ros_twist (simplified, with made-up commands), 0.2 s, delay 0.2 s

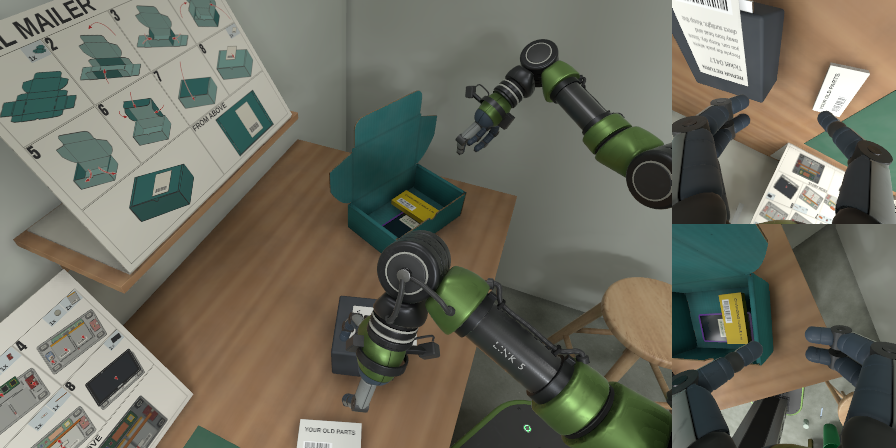R 596 -203 131, 25 23 -94, 13 -97 -20, 42, tips 0 -30 129, 12 29 131, -12 29 131. L 320 341 120, 39 10 -92, -75 62 -25, 76, tips 0 47 146, 12 -46 147, -12 -46 146. Camera 62 541 740, 59 -41 -70, -58 -82 -1

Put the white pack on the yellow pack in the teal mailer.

right_twist: {linear: {x: -0.002, y: 0.000, z: 0.001}, angular: {x: 0.00, y: 0.00, z: 0.00}}
right_gripper: {position: 0.042}
right_thumb: {thumb_x: 0.000, thumb_y: 0.000, thumb_z: 0.000}
right_index: {index_x: 0.000, index_y: 0.000, index_z: 0.000}
right_middle: {middle_x: 0.000, middle_y: 0.000, middle_z: 0.000}
left_twist: {linear: {x: -0.002, y: 0.002, z: 0.001}, angular: {x: 0.00, y: 0.00, z: 0.00}}
left_gripper: {position: 0.076}
left_thumb: {thumb_x: 0.000, thumb_y: 0.000, thumb_z: 0.000}
left_index: {index_x: 0.000, index_y: 0.000, index_z: 0.000}
left_middle: {middle_x: 0.000, middle_y: 0.000, middle_z: 0.000}
